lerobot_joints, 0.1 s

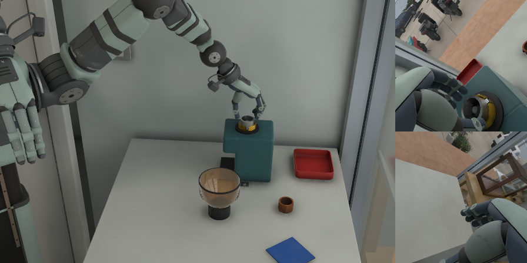R joints 153 -16 46 44 71 -54 -31, 527 15 524, 0 0 -100, 100 0 0, 81, tips 13 -10 103, 18 89 104, 3 90 105, -11 90 102. L joints 149 34 -88 107 -43 4 -10, 204 672 196, -1 0 -100, -57 -82 0, 40, tips 14 -13 105, 18 -65 105, 3 -65 105, -10 -60 102. Torso joints 824. Base. Camera 1205 -118 932, -72 45 -53, 54 84 -1
{"right_j1.pos": 153.2, "right_j2.pos": -16.1, "right_j3.pos": 45.5, "right_j4.pos": 43.7, "right_j5.pos": 71.3, "right_j6.pos": -54.2, "right_j7.pos": -31.3, "right_grip.pos": 100, "right_thumb_x.pos": 12.5, "right_thumb_y.pos": -10.3, "right_thumb_z.pos": 103.3, "right_index_x.pos": 17.8, "right_index_y.pos": 89.0, "right_index_z.pos": 104.3, "right_middle_x.pos": 3.3, "right_middle_y.pos": 89.6, "right_middle_z.pos": 105.3, "right_ring_x.pos": -10.6, "right_ring_y.pos": 89.9, "right_ring_z.pos": 102.2, "left_j1.pos": 148.7, "left_j2.pos": 34.3, "left_j3.pos": -88.3, "left_j4.pos": 106.9, "left_j5.pos": -43.4, "left_j6.pos": 4.3, "left_j7.pos": -10.1, "left_grip.pos": 50, "left_thumb_x.pos": 14.4, "left_thumb_y.pos": -12.6, "left_thumb_z.pos": 104.7, "left_index_x.pos": 17.8, "left_index_y.pos": -65.4, "left_index_z.pos": 105.2, "left_middle_x.pos": 3.2, "left_middle_y.pos": -64.9, "left_middle_z.pos": 105.0, "left_ring_x.pos": -10.2, "left_ring_y.pos": -59.7, "left_ring_z.pos": 102.2, "t1.pos": 824.5, "forward.pos": 0.0, "left.pos": 0.0, "turn_left.pos": 0.0}

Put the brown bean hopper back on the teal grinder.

{"right_j1.pos": 153.0, "right_j2.pos": -16.0, "right_j3.pos": 45.3, "right_j4.pos": 43.6, "right_j5.pos": 71.2, "right_j6.pos": -54.2, "right_j7.pos": -31.4, "right_grip.pos": 100, "right_thumb_x.pos": 12.5, "right_thumb_y.pos": -10.3, "right_thumb_z.pos": 103.3, "right_index_x.pos": 17.8, "right_index_y.pos": 89.0, "right_index_z.pos": 104.3, "right_middle_x.pos": 3.3, "right_middle_y.pos": 89.6, "right_middle_z.pos": 105.3, "right_ring_x.pos": -10.6, "right_ring_y.pos": 89.9, "right_ring_z.pos": 102.2, "left_j1.pos": 143.8, "left_j2.pos": 23.3, "left_j3.pos": -81.5, "left_j4.pos": 116.4, "left_j5.pos": -33.4, "left_j6.pos": 7.8, "left_j7.pos": 6.0, "left_grip.pos": 72, "left_thumb_x.pos": 13.3, "left_thumb_y.pos": -1.9, "left_thumb_z.pos": 104.7, "left_index_x.pos": 17.8, "left_index_y.pos": -76.1, "left_index_z.pos": 105.2, "left_middle_x.pos": 3.2, "left_middle_y.pos": -76.0, "left_middle_z.pos": 105.0, "left_ring_x.pos": -10.2, "left_ring_y.pos": -75.5, "left_ring_z.pos": 102.2, "t1.pos": 824.4, "forward.pos": 0.0, "left.pos": 0.1, "turn_left.pos": 0.0}
